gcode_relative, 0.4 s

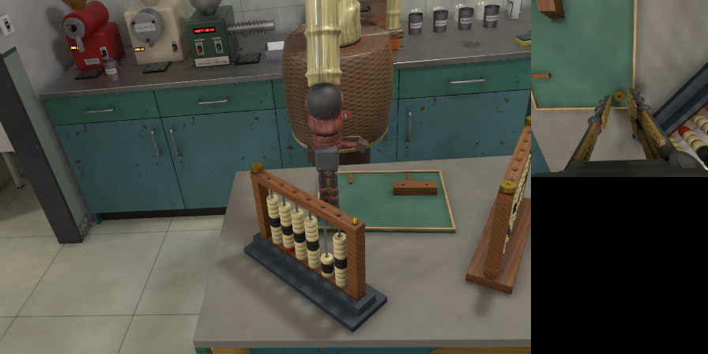R 591 -60 68, -1 0 -100, 100 -9 -1, 32. Base. Camera 1549 -79 781, -83 -12 -54, -6 99 -12

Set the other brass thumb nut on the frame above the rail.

G91 G1 X0.4 Y-1.5 Z-3.4 A0.0 B0.0 C0.3 S32.1
